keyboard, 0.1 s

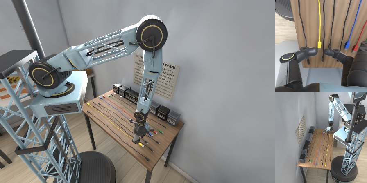R 61 814 586, 3 100 4, 64 -5 77, 18, tips 0 -23 158, 30 123 159, 0 18 159, -30 123 159. Base. Camera 881, 3 55 83, 100 -5 0

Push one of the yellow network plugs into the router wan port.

> a4 f12 w2
